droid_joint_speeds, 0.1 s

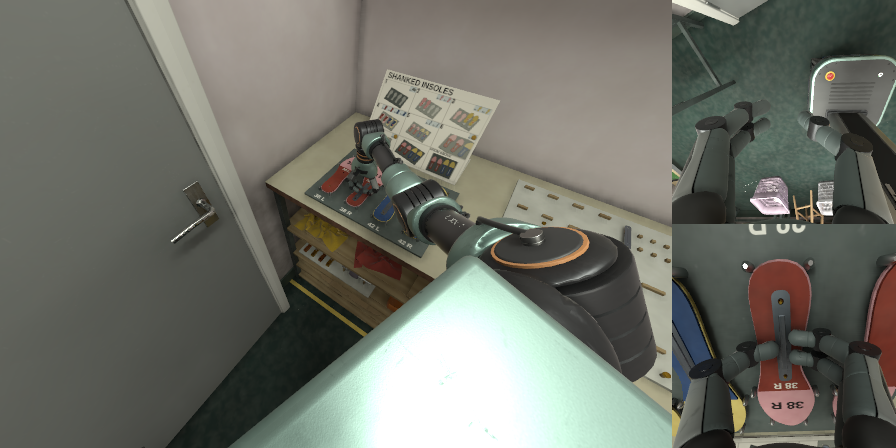R joints 44 28 44 20 -91 -38, 585 -503 865, 0 0 -100, 95 31 0, 9, tips 0 -14 129, 12 13 131, -12 13 131. L joints -38 9 128 0 -92 89, 207 290 774, -3 13 -99, -11 -99 -12, 30, tips 0 24 145, 12 -23 147, -12 -23 147. Torso joints 758. Base. Head -36 52. Camera 113 -45 1512, 50 -36 -79, -59 -81 0

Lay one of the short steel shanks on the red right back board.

[0.00, 0.00, 0.01, 0.00, 0.00, 0.00, 1.00, 0.000, 0.000, 0.000, 0.000, 0.010, 0.003, 0.000, 0.010, 0.003, 0.00, 0.00, 0.00, 0.00, 0.00, 0.00, 0.76, 0.000, 0.000, 0.000, 0.000, 0.000, 0.000, 0.000, 0.000, 0.000, 0.000, 0.000, 0.000, 0.00, 0.00, 0.00]
